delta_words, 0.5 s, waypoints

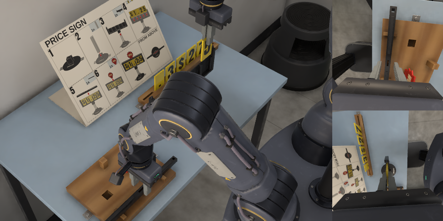R 120 804 976, 0 100 0, 76 0 -65, 4. L -64 1019 626, 0 100 0, -76 0 65, 34. Base. Camera 1086, 0 75 66, 100 0 0

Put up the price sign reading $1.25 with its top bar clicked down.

R down 30 close 4 L right 0 B500500500
